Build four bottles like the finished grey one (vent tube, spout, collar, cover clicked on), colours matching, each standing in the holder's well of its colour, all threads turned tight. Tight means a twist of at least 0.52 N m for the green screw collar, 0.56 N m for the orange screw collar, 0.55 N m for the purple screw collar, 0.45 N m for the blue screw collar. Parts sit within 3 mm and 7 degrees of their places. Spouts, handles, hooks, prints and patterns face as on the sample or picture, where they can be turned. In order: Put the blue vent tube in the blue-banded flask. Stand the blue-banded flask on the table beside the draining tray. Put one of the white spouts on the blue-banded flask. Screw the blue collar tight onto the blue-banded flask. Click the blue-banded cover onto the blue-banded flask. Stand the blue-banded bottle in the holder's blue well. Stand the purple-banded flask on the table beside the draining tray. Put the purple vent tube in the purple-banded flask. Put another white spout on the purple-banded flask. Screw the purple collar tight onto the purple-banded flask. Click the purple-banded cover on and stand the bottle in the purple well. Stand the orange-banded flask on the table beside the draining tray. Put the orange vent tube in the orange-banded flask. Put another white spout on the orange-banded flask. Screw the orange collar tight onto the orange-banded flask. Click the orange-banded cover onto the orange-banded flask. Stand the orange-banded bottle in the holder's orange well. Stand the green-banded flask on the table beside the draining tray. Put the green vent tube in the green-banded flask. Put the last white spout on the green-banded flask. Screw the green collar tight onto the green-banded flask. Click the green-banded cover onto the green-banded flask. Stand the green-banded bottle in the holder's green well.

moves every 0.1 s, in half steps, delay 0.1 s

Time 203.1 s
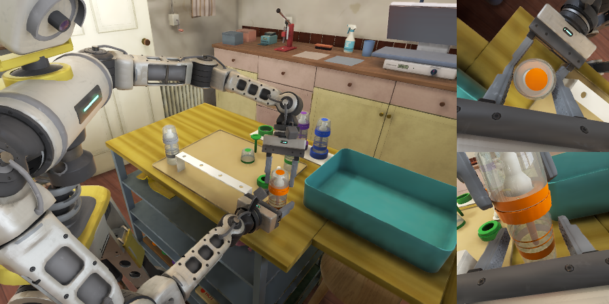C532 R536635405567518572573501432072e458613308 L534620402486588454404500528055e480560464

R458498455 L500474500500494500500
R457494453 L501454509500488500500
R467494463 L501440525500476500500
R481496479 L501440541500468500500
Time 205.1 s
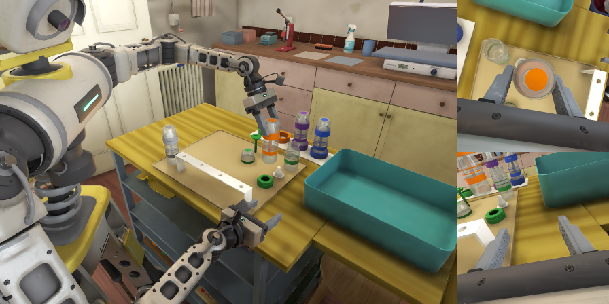C532 R526635394567519572573500432072e451613294 L535605451536588468434500425055e447549494

L512502558500462500500
L512502558500462500500
L514502557500462500500
L517502557500462500500
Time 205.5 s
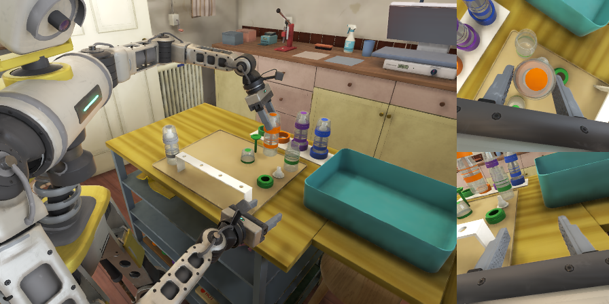C532 R526635394567519572573500432072e451613294 L537606463544588480458500409055e444549496

L517502557501462502500
L519502556501462502500
L521502557502462499500
L522502559502462499500
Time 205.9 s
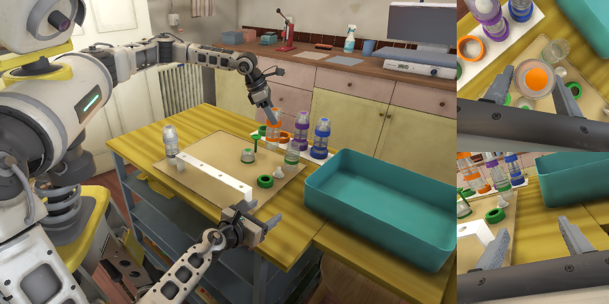C532 R526635394567519572573500432072e451613294 L541606477547588494489500401055e445549495

L523502560500462500500
L526502561500462500500
L528504560502462499500e531496486
L528504565502462499500
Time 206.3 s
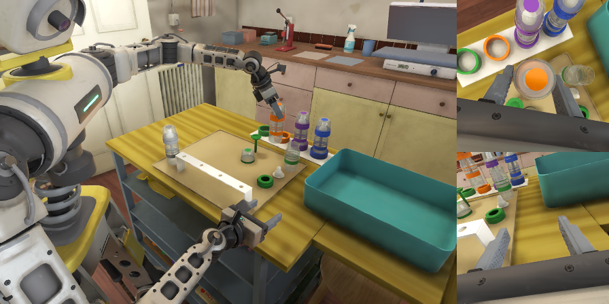C532 R526635394567519572573500432072e451613294 L546607490547588508517500401055e449550493

L528504569500462500500
L528508569500464500500
L529510566502466499500
L524514558502472499500
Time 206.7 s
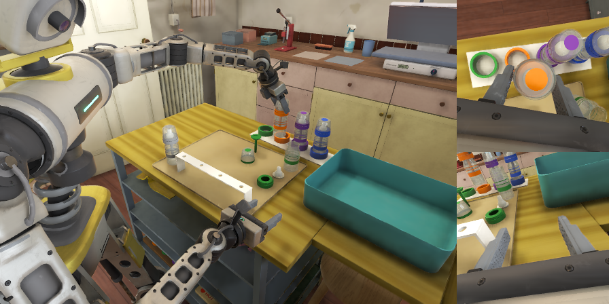C532 R526635394567519572573500432072e451613294 L552608503543588519541500409055e458550489

L517516541500480500500
L510514522500488500500
L505506509
hold
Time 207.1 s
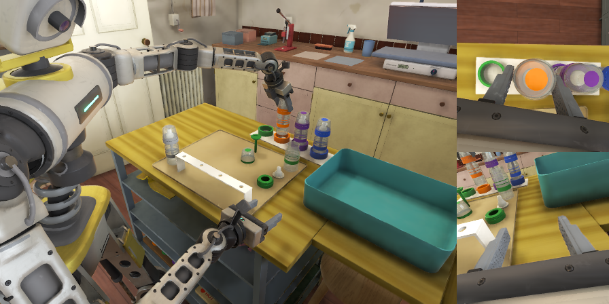C532 R526635394567519572573500432072e451613294 L556611514539588527558500418055e465552483

hold
hold
L500500500
L500506500
L499518498
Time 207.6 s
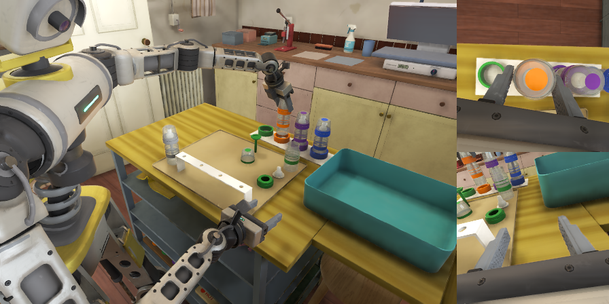C532 R526635394567519572573500432072e451613294 L557612514539588528558500418055e465552483

L499526498
L497528499
L500526500
L500526500
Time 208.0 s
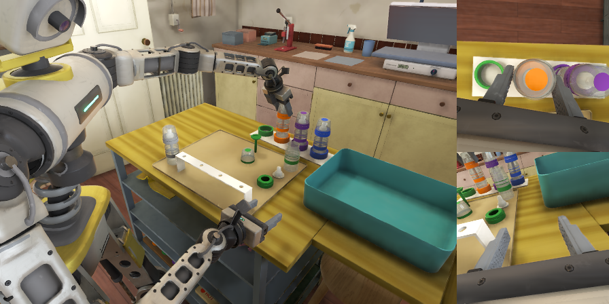C532 R526635394567519572573500432072e451613294 L556617514539588528558500418055e466554483

L500520500
hold
hold
hold
L500502500500500500511
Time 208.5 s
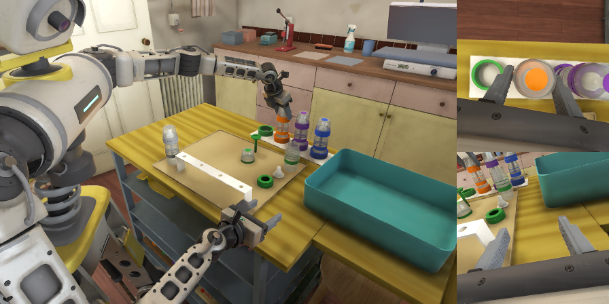C532 R526635394567519572573500432072e451613294 L556620514539588528558500418055e466556482

hold
hold
hold
L496490498
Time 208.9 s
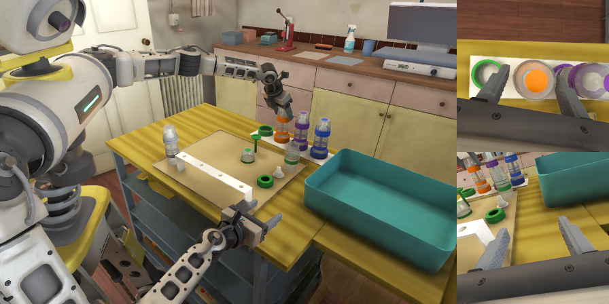C532 R526635394567519572573500432072e451613294 L556620514539588528558500418066e466556482

L492474493
L486452492
L481434488
L481436479
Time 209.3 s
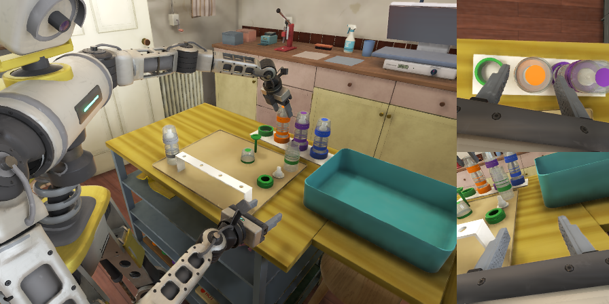C532 R526635394567519572573500432072e451613294 L555615513539588528558500418066e463553485

L486454469499500503500
R500500500 L497480446497502506500
L504504419493506508500
L507518399491508512497e527494482
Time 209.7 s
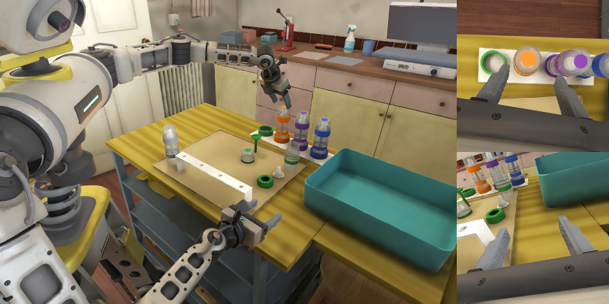C532 R526635394567519572573500432072e451613294 L552605505537589527557501418066e460549488

L507526392490508515500
L509528391490510515500
L509532391490510515500
L508530398492508514500
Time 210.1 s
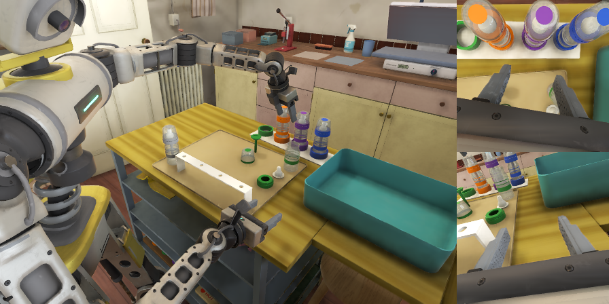C532 R526635394567519572573500432072e451613294 L553609486531593520553500415063e466549483

L508528410493506511500
L506522430495504507497
L504514451497502506500
L503508473
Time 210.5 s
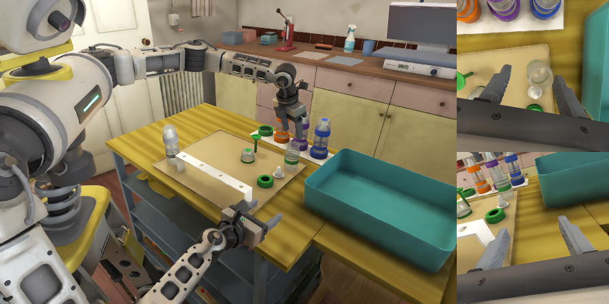C532 R526635394567519572573500432072e451613294 L555616464523597513548500412060e474551475

hold
L499500498500502500500
hold
hold
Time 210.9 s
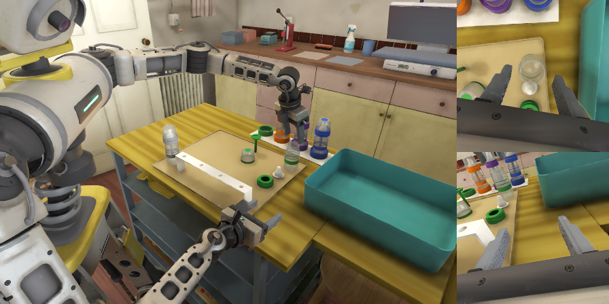C532 R526635394567519572573500432072e451613294 L555617460521597512548500412060e475552473

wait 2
L499494498
L498488497
L495496496499500498500
L495508496
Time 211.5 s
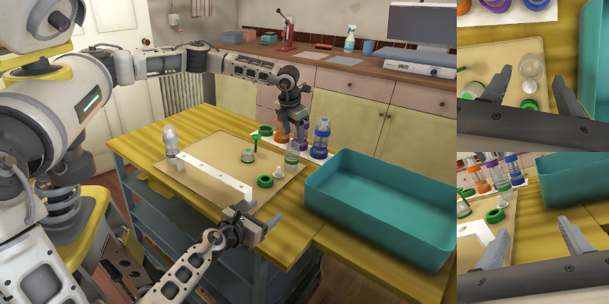C532 R526635394567519572573500432072e451613294 L555615460522597512547500412060e475551474

L496510498
hold
hold
hold
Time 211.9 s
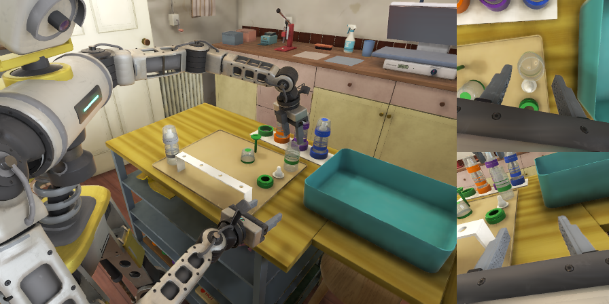C532 R526635394567519572573500432072e451613294 L555616459522597511547500412060e474551474

L502512503
L506524506
L506534506
L504536502
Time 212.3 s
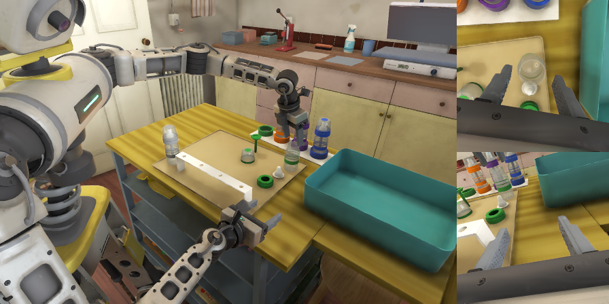C532 R526635394567519572573500432072e451613294 L555619460522597511547500412060e475553474

L503528501
L500518500
L500508500
hold
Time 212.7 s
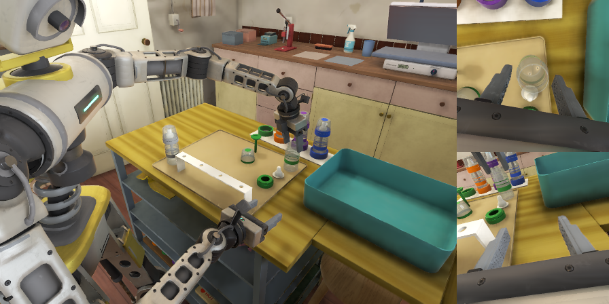C532 R526635394567519572573500432072e451613294 L556625460522597511547500412060e476555473

hold
L500500500500500500477
hold
hold
hold
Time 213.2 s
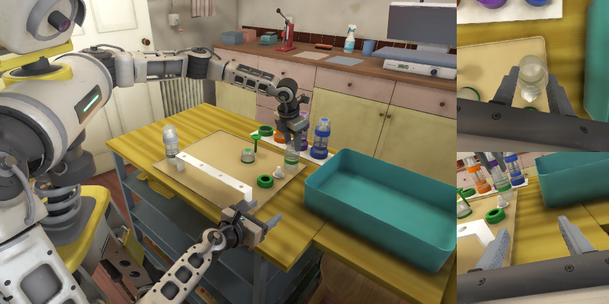C532 R526635394567519572573500432072e451613294 L556625460522597511547500412040e476556472

hold
L500500500500500500495
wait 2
L500480500
L499458498
L493434492
L481426483
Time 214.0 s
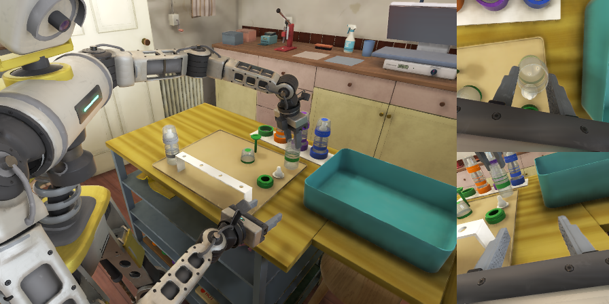C532 R526635394567519572573500432072e451613294 L556621460522597511547500412040e475554473

L460438463
L440466444e478474526
L430494430
L427514422
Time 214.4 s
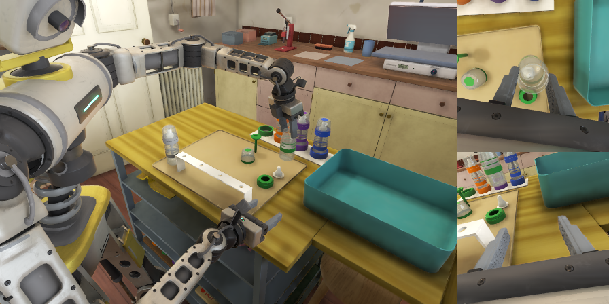C532 R526635394567519572573500432072e451613294 L548609453523597512547500412040e471547478

L437526411
L451528403
L471526397501500502500
L485526393
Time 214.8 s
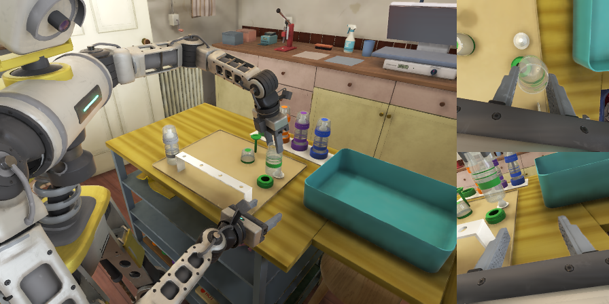C532 R526635394567519572573500432072e451613294 L536612437523597512547500412040e471548478

L498526393e552512431
L506528395e549510425
L509534412
L507538436
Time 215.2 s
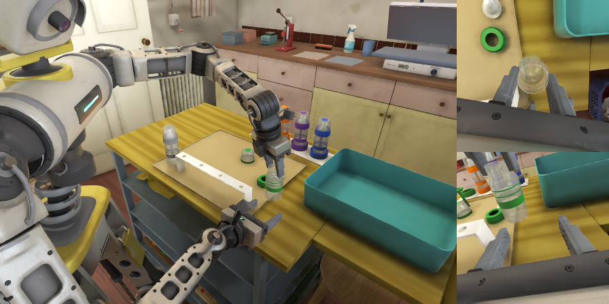C532 R526635394567519572573500431072e451613294 L533618414522597512547500412040e482551464

L504534467
L501528490
L500516500
hold
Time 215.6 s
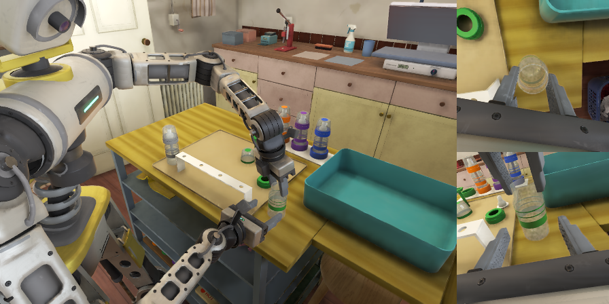C532 R526635394567519572573500432072e452613294 L534625403522597512547500412040e486555456

hold
L498502501500500500520
hold
hold
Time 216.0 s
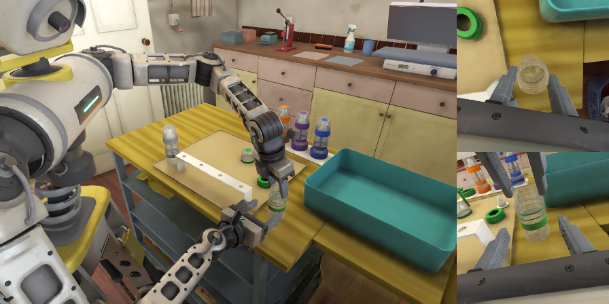C532 R526635394567519572573500432072e452613294 L534626403522597512547500412059e486556456

hold
L500490500
L501472502
R507500508 L501458513
R519502521 L498454533498500501500
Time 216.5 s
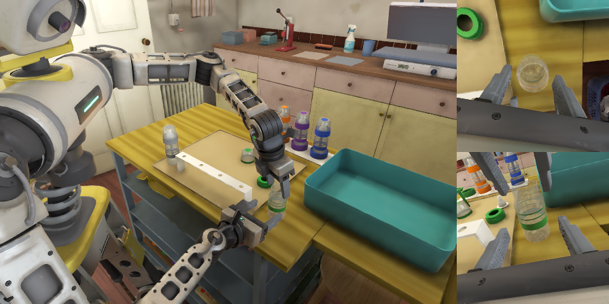C532 R526635394567519572573500432072e452613294 L534624403522597512547500412060e486555456

R532506535 L494464561498500504500
R540508546 L493480587497500506500
R539506544 L490496603496500509500
R530504536 L490504607496500509500
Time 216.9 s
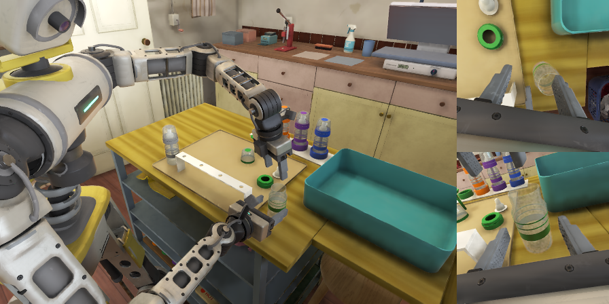C532 R532636400567519572573500432072e456613302 L533617415520597510547500412060e480551467

R518502520500500500484 L488510608496500509500
R507502508 L487512606496500509500
R501500502500500500482 L490514607495500507497e449496548
L490514607495500507497
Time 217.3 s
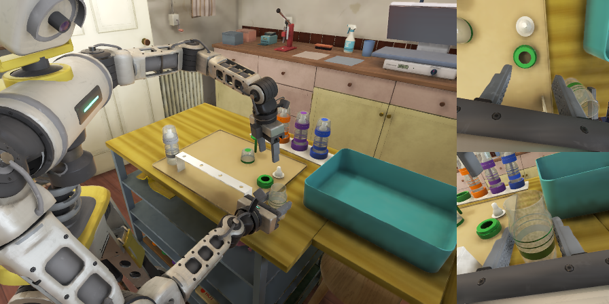C532 R536636405567519572573500432056e459613308 L531618435514599508547500412060e469551480

R500500500 L490514607496498509500
L487516606494498510500
R500502500 L490514607496500509500
L490514607498500508500
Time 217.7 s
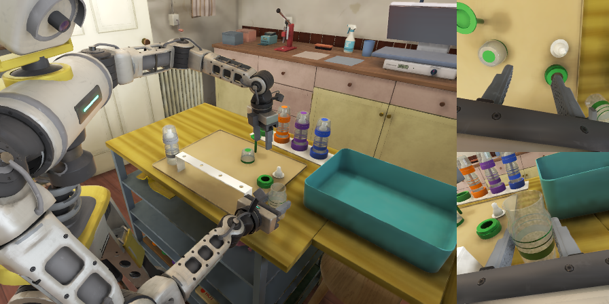C532 R536637406567519572573500432051e459613308 L528621461507600503548500412057e460551487

L491514600497500506500
L492512590496500505500
L494510573498500504500
L496506549
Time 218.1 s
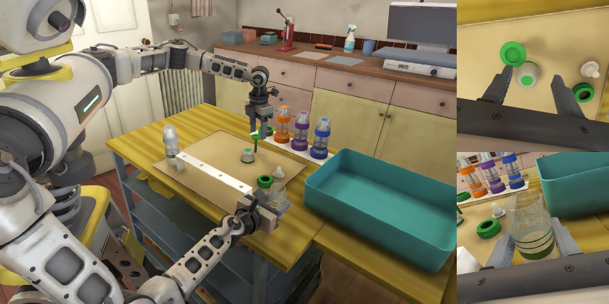C532 R536637406567519572573500432051e458613308 L527624480502600500548500412057e456553490

L497504527
L500502512
hold
hold
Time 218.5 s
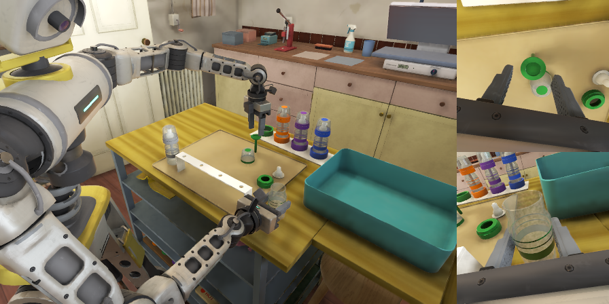C532 R536637406567519572573500432051e458613308 L526625490501600500547499412057e455553490

hold
hold
L500516500501502502500
L500530500
L499532498
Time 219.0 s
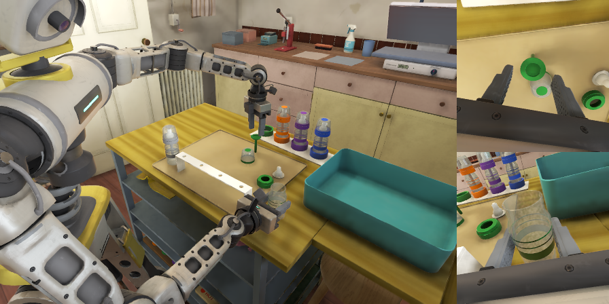C532 R536637406567519572573500432051e458613308 L526626490500600500547500412057e456554490

L500524500
L500514500
hold
hold
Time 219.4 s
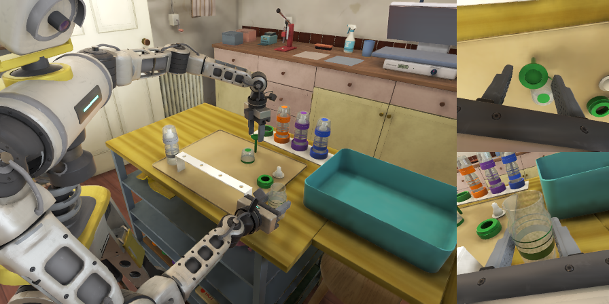C532 R536637406567519572573500432051e459613308 L526632490500600500547500412057e457556489

L500500500500500500479
hold
hold
hold
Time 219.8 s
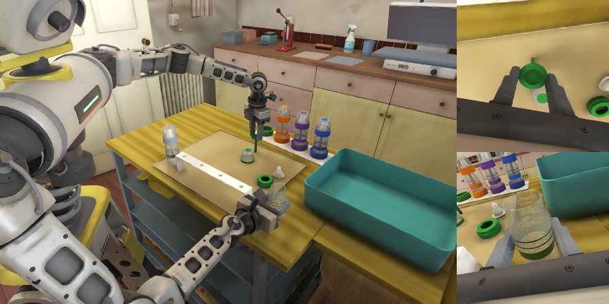C532 R536637406567519572573500432051e458613308 L526632490500600500547500412039e457556489

L500500500500500500496
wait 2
L501486502
L501468497
L502450483
L504440463e498472504
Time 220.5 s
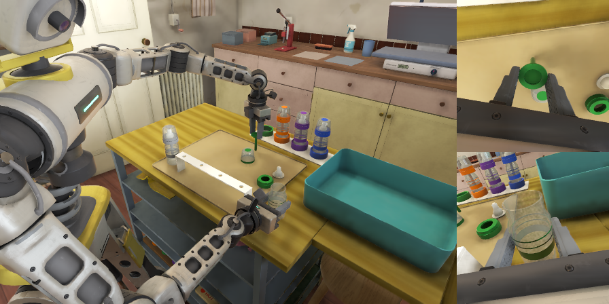C532 R536637406567519572573500432051e458613308 L526628489500600500547500412039e456555490

L508442433e506470499
L507452408
L508462394
L510466393
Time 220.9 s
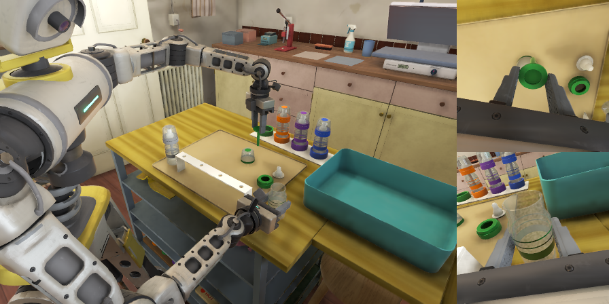C532 R536637406567519572573500432051e459613308 L527618479500600501547500412039e457549489

L509472391
L511476390
L511478390
L510478388
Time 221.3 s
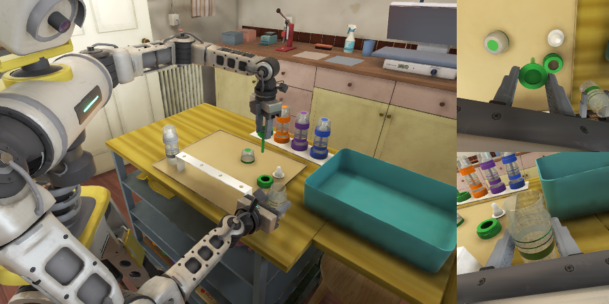C532 R536637406567519572573500432051e459613308 L528611456500600501547501412039e464548484

L508478389
L511480390
L511480390e548486443
L509482391
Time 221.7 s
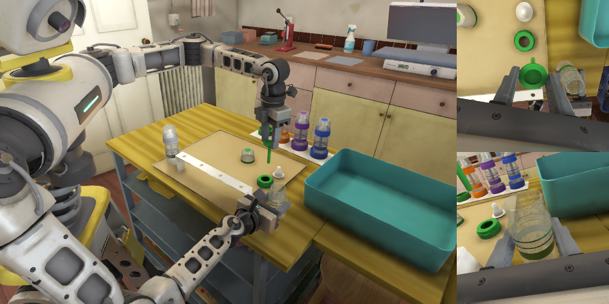C532 R536637406567519572573500432051e459613308 L531606429500600500547500412039e475546474

L509488400
L507494413
L505500437
L503508461
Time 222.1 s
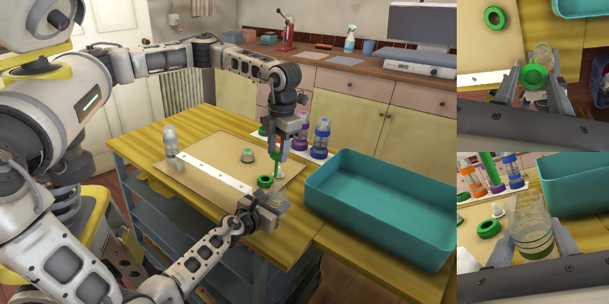C532 R536637406567519572573500432051e458613309 L533603408500600500547501412039e484544461

L502508483
hold
hold
hold
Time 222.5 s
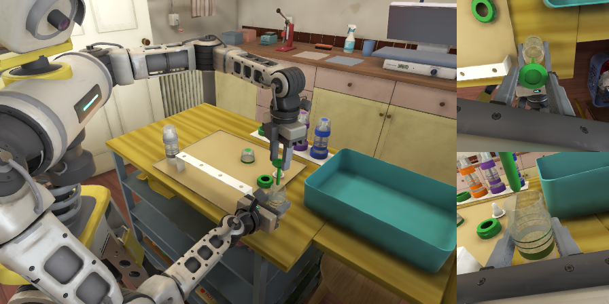C532 R536637406567519572573500432051e458613309 L533604402500600500547500412039e486545457

L501516502498500501500
L503534501
L504552502
L503562501498500501500
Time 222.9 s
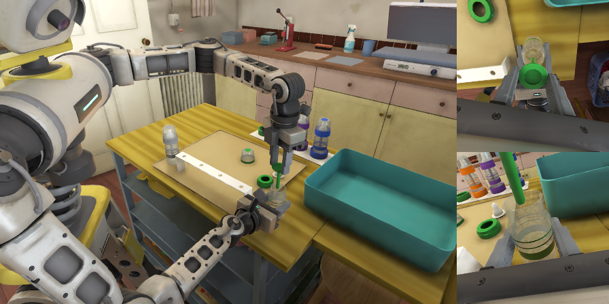C532 R536637406567519572573500432051e458613309 L533608402499600499547500412039e486547457

L501564502
L501556502
L500540500
L500524500500500500515
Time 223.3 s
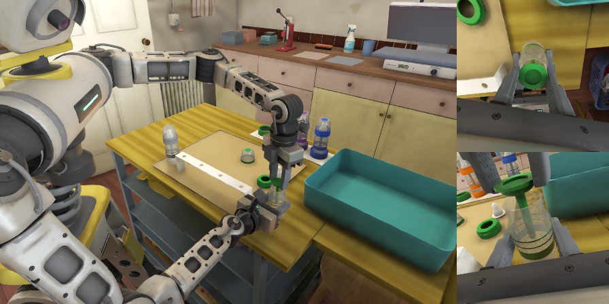C532 R536637406567519572573500432051e458613309 L533620403499600499547499412039e486553456

L500510500
hold
hold
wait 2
L501482502
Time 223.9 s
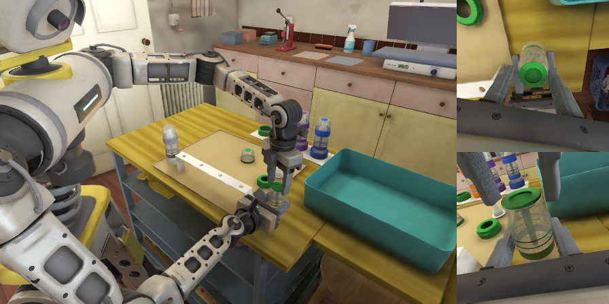C532 R536637406567519572573500432051e458613309 L533623403499600499547499412054e486555456

L501466506500500500497
L506460527
L511468551500500500495
L516490576
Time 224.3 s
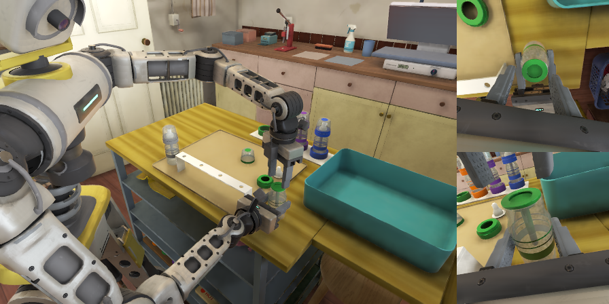C532 R536637406567519572573500432051e458613309 L534618405499600499547499412051e485552458

L518516591502500499494
L518534596
L518544596502500499496
L517548594
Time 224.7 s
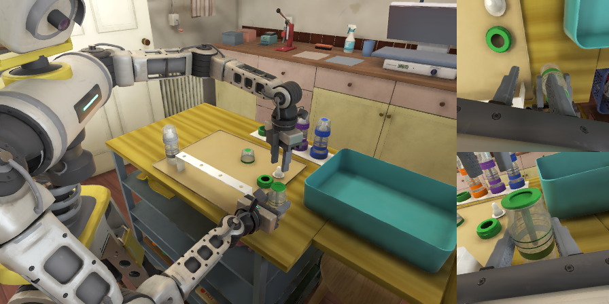C532 R536637406567519572573500432051e458613309 L537618421499600499547500412040e481553466

L518550591500500500497
L516546581
L514540568
L510528550
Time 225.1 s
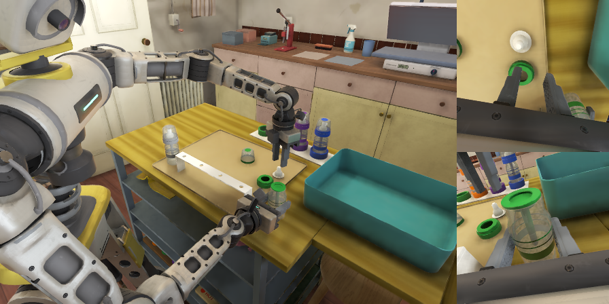C532 R536637406567519572573500432051e458613309 L541629442499600499547500412033e477557470

L507518533502498499500
L505508516
hold
hold
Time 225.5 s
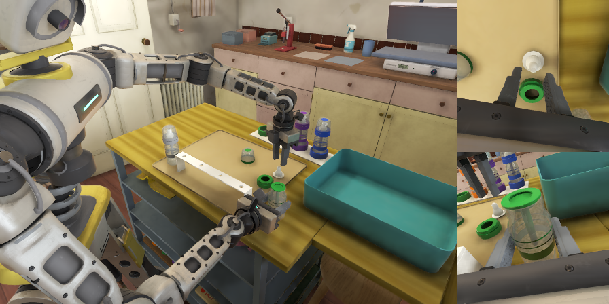C532 R536637406567519572573500432051e458613309 L543634450500600500547500412033e476559470

hold
L502510499
L502522499
L499532498500502500500
L499534498
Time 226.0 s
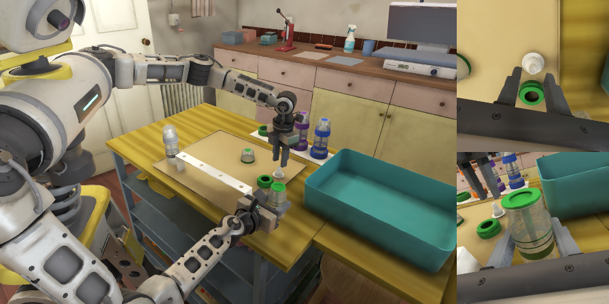C532 R536637406567519572573500432051e458613309 L543635450500600500548500412033e477560470

L502526499
L502518499
L500508500
hold
